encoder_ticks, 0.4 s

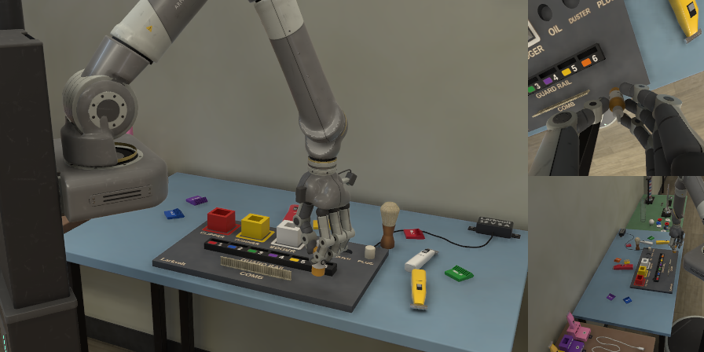R joints 1 36 -19 124 21 28 30, 469 -136 119, 0 0 -100, 18 -98 0, 23, tips 0 -23 175, 30 14 177, 0 24 179, -30 16 177. Torso joints 865. Base. Camera -233 -1195 732, 45 83 -33, 88 -47 0
2062,2458,1830,3461,2290,2363,2385,23,0,-23,175,30,14,177,0,24,179,-30,16,177,865,0,0,2048

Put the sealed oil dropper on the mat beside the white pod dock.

2058,2461,1828,3457,2287,2367,2388,8,0,-18,174,30,15,177,0,15,176,-30,17,177,865,9,0,2063
